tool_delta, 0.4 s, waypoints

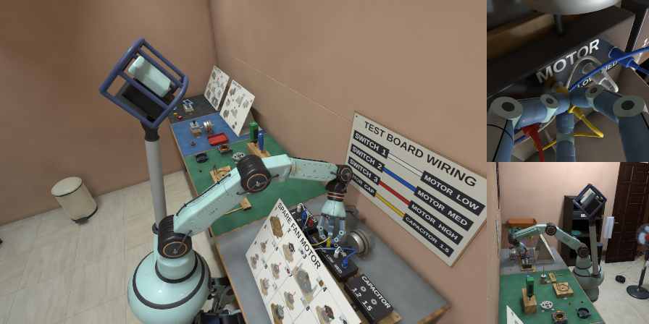R 254 817 577, -22 75 -62, -28 -66 -70, 5, tips 0 -7 142, 12 4 144, -12 3 145. Base. Camera 899, -5 59 80, 100 9 0

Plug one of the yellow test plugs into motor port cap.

R500499501500500500506t500496500i504501500m497502500
